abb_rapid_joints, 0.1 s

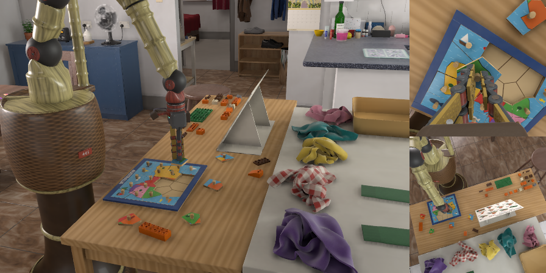R joints -20 22 42 90 1 26 -36, 524 184 92, -1 1 -100, 82 -57 -1, 9. Torso joints 307. Base. Camera 1470 -808 725, -59 71 -38, 78 63 -3
MoveAbsJ [-20.1,22.1,42.0,89.8,1.1,26.0,-36.0], vmax, fine, tool0;
g_MoveTo 8.7;
Set_torso [306.6];
Set_base [0.0,0.0,0.0];

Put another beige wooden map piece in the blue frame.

MoveAbsJ [-16.5,22.7,41.6,89.0,-0.5,26.4,-61.6], vmax, fine, tool0;
g_MoveTo 0.0;
Set_base [0.1,-0.2,0.0];
